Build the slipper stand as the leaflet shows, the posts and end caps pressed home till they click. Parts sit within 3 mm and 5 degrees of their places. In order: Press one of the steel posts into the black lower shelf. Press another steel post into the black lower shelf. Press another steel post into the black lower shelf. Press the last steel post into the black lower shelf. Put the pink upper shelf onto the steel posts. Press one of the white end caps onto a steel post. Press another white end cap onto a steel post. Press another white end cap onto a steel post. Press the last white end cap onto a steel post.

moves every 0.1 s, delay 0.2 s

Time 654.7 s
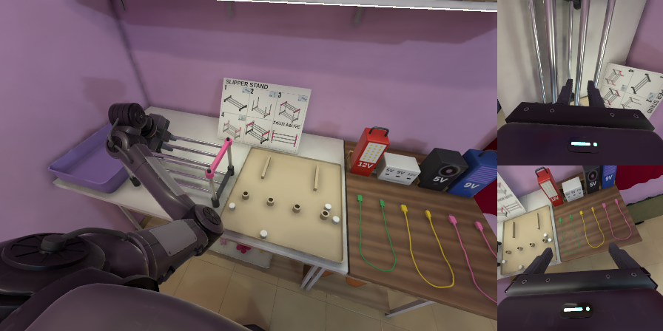C545 R617582270520573565589515456110e602539151 L431616387515585551524447581028e472609302 E526545

Le487514489
Le487513489
Le486512490
Le486511491
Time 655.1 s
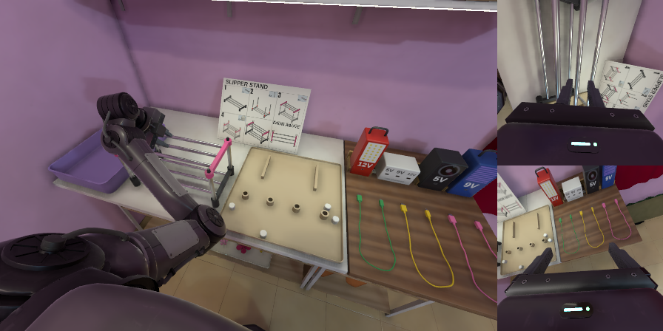C545 R617582271520573565589515456110e601540151 L430609384515585550524447581028e471610301 E526545

Le485510492
Le484508492
Le484507494
Le483506495
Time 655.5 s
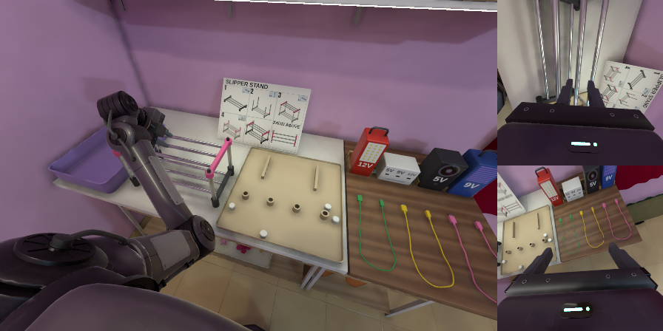C545 R617582271520573565589515456110e602540151 L431609384515585550524447581028e465615297 E526545

Le482505496
Le482503497
Le481502498
Le480501499
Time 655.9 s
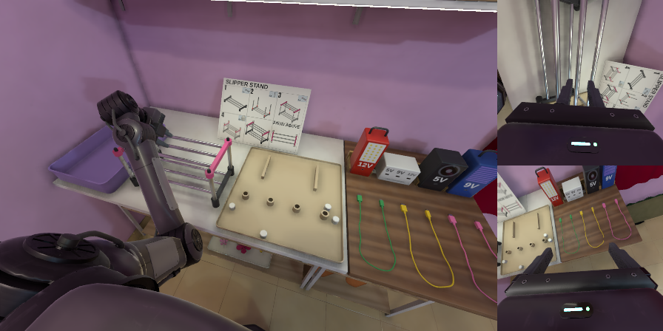C545 R617582271520573565589515456110e602539151 L431609384515585550525447581028e458618295 E526545

L501499497501501501518e483502498
L507494487502506505500e491506491
L514490477503510509500e495509483
L520489471504512511500
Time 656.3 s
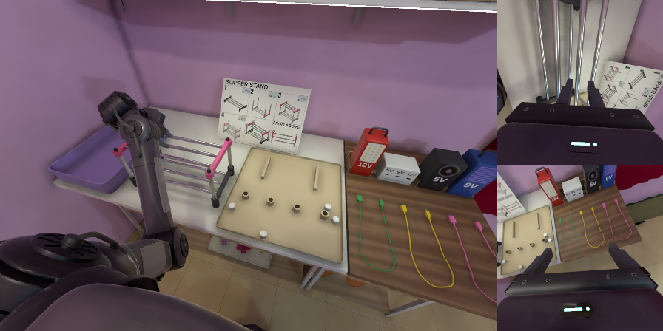C545 R617582271520573565589515456110e602539151 L431610383515585551525447581028e450619293 E526545

L522491469504512511500
L523493469504512511500
L522495470504512511500
L521498471503512511500
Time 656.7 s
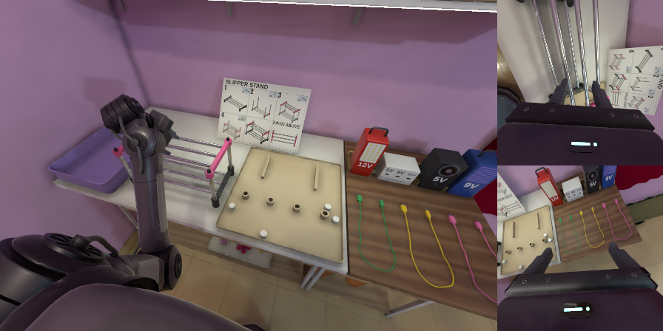C545 R617582271520573565589515456110e602540151 L439605372511584553547448572046e447623284 E526545

L522501473503513511500e487506472
L521504475504513511500e486504470
L519506478504512510500e486503470
L515507484503509507500
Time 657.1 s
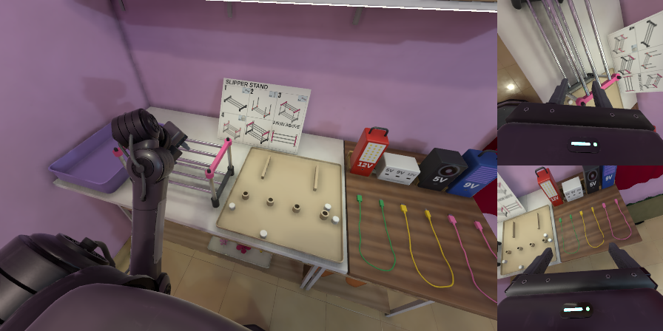C545 R618582271520573565589515456110e602540151 L449604359506582557568455558046e442627271 E526545

L510506490502506505500
L508506493501505504500e484497490
L507504494502505504500e457488502
L507505493502505504500e431474518
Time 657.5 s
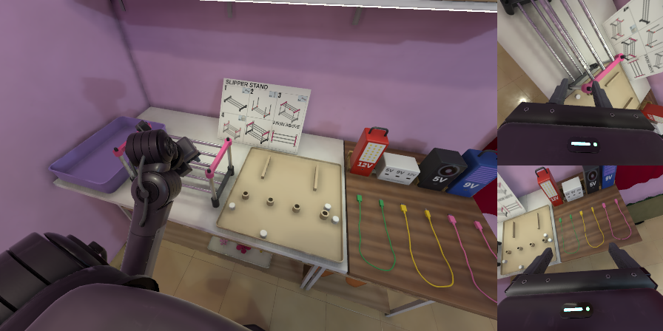C545 R618582271520573565589515456110e602540152 L457607352504580560581462545046e437627260 E526545

L508508491501505505500e426460533
L508510491501506505500e438452541
L508510492501506504500e455451543
L509509493501505505500e470453542
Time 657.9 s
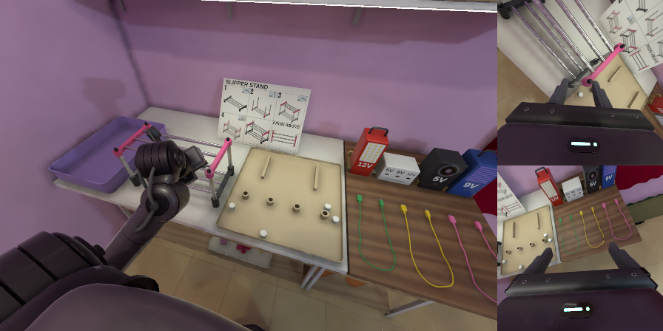C545 R618582271520573565589515456110e602540152 L461610349503578562587467538046e411616267 E526545

L511512492502507507500e482459537
L513519489503510509500e492474524
L517528489504511510500e499497504
L521535491503511510500e503512489
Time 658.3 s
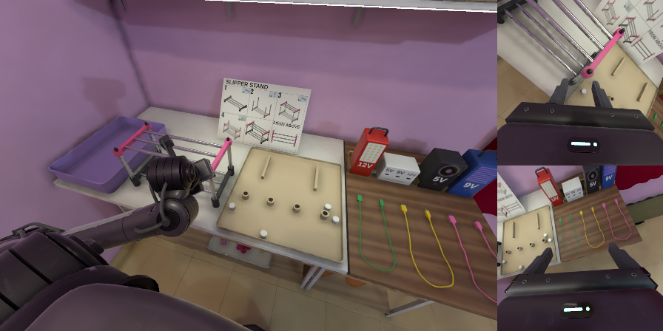C545 R618582271520573565589515456110e602540151 L465614346502577564592473530046e396596284 E526545

L523541495503510509500e506515489
L523545500503509507500e510516495
L522545503502509507500e512515500
L522544503502508506500e513513503
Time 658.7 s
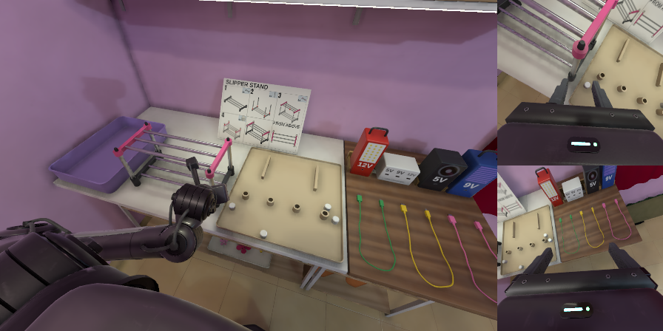C545 R618582271520573565589515456110e602540151 L473628343501574567598487513046e396596284 E526545

L518536502502507505500
L512525500501505503500
L507514499500503501500
hold
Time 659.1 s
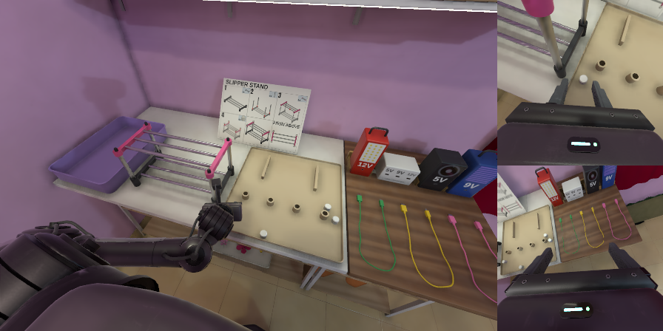C545 R618583271520573565589515456110e602540151 L482649345501571570600499500046e401601286 E526545

L501500498
L500500499500500500500
hold
L500500500500500500487
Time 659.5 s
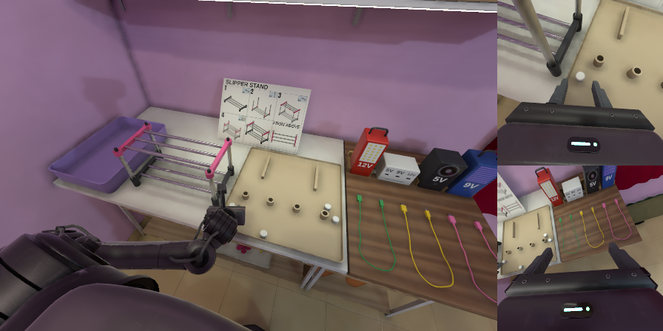C545 R618583271520573565589515456110e602540151 L484653345502571570600500497046e403603285 E526545

L500503503
L499508508
L499513514
L500516517
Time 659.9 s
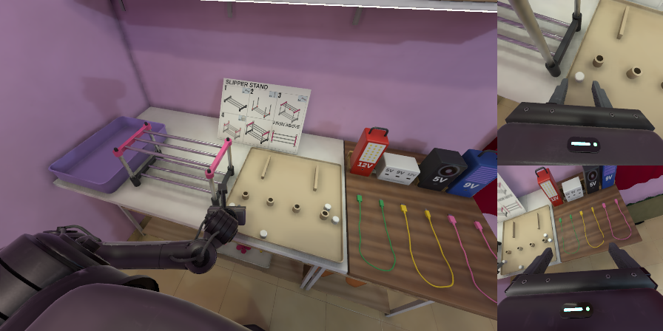C545 R618583271520573565589515456110e602540151 L484654345502571570600500497046e403604284 E526545

L500516515
L500513512
L499508508
hold
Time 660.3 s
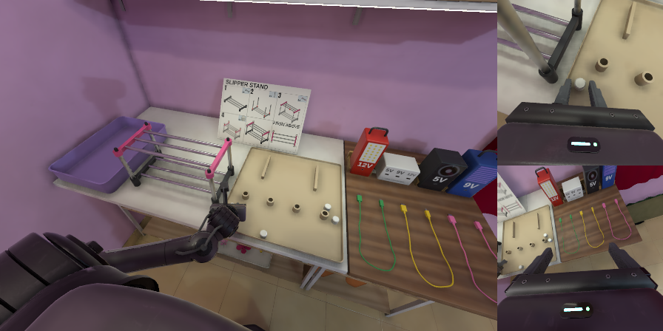C545 R618583271520573565589515456110e602540151 L484661352502571570600500497033e405609278 E526545

hold
L499499499501500500467
hold
hold
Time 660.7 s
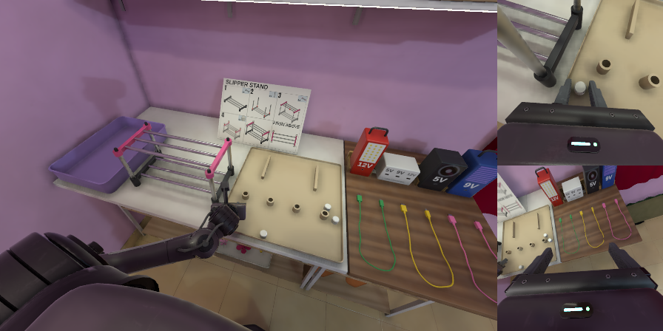C545 R618583271520573565589515456110e602540151 L484663354502571570600500497033e406610277 E526545

hold
L500499499
hold
hold
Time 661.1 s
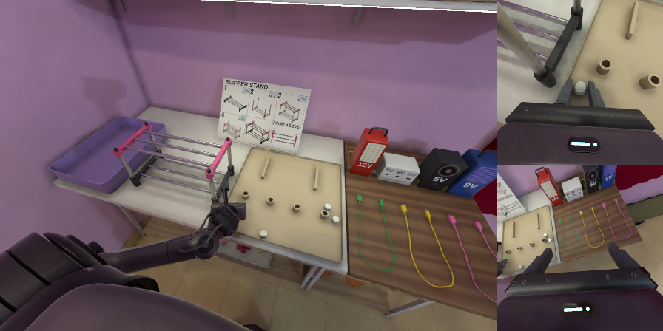C545 R618583271520573565589515456110e602540151 L484663355502571571600500497029e406610277 E526545

hold
L499489500
L500477501
L500464502
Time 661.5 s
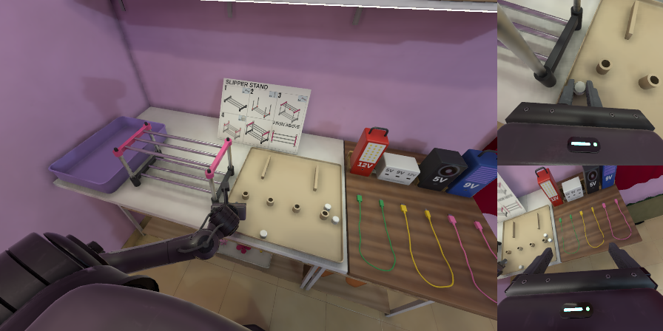C545 R618583271520573565589515456110e602540151 L484662354502571571600500497022e406610277 E526545

L500453503
L501448504
L501447504
L500446504
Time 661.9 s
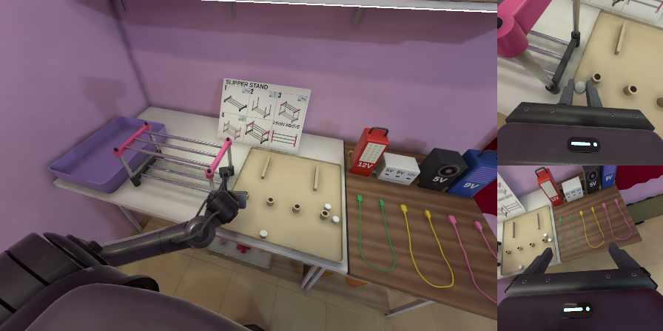C545 R618583271520573565589515456110e602540151 L485645356502571571600500497022e404607279 E526545

L499447507e519514504
L495452516e529519505
L490457526
L484467536e545523500
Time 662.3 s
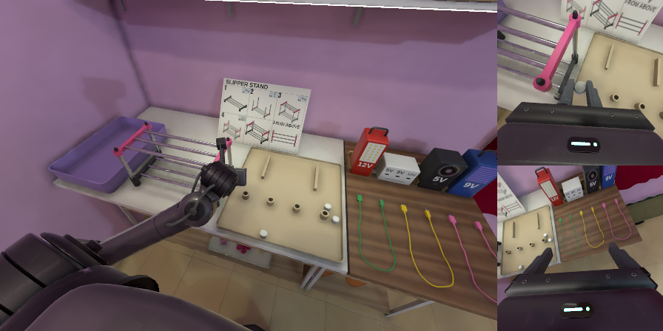C545 R618582271520573565589515456110e602539151 L485621359502571571600500497022e409611280 E526545

L478476541e551522498
L470484540501499500500e550518497
L462489537e545511500
L456493532501499500500e541506503
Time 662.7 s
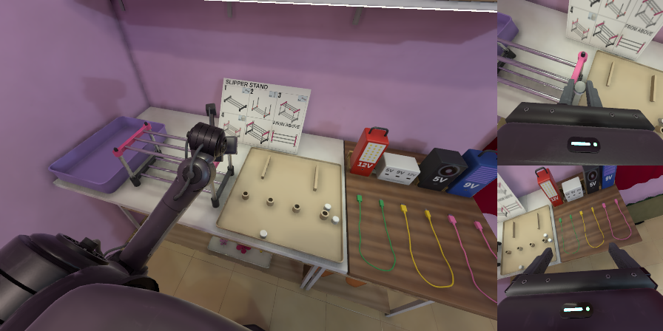C545 R617583271520573565589515456110e602539151 L477608375502571570600500497022e429621280 E526545

L453497528e535501507
L452499526501498500500e528496513
L452498526
L452498526
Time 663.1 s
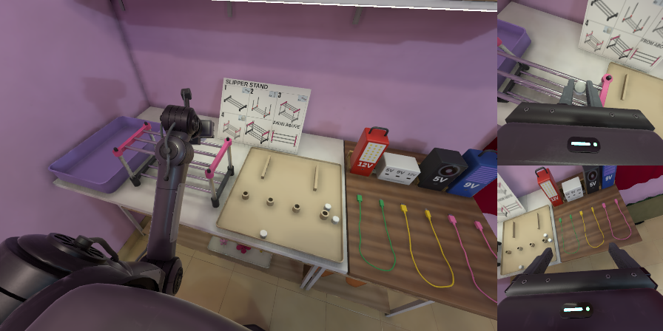C545 R617582271520573565589515456110e602540151 L458606389501571570600500498022e448625281 E526545

L452498525500499500500
L452498525e490484531
L451497526501499500500e479481532
L451497525501499500500e472480528
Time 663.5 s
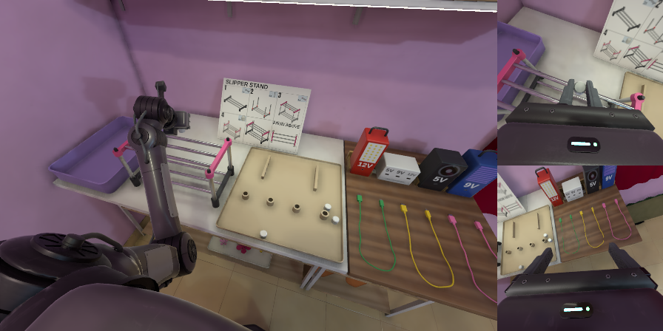C545 R617583271520573565589515456110e601539151 L437606401500571570600500500022e456620291 E526545

L452497525e465479524
L452497525500499500500e457477520
L453497525e451474515
L456498523501499500500e450472510
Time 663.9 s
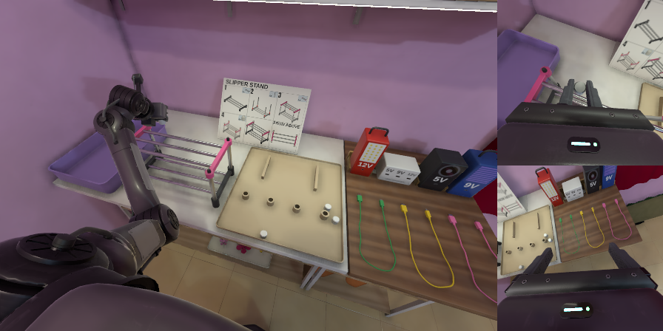C545 R617582270520573565589515456110e602539151 L416605413499571571600500501022e444611303 E526545

L460499520501499500500e455472506
L470504514e469479502
L481510509e480488498
L492515504e486496495
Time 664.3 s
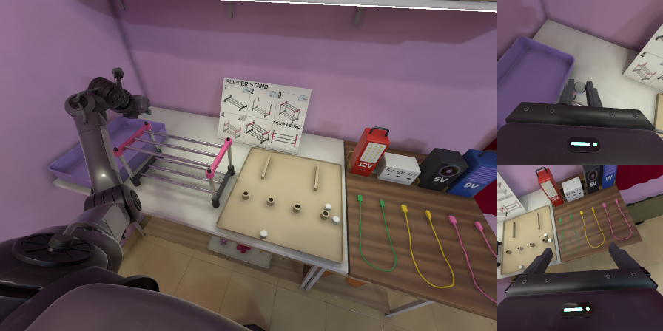C545 R618582270520573565589515456110e602539151 L398605423499571571600499502022e424599309 E526545

L498515500500499501500
L500509499
hold
hold
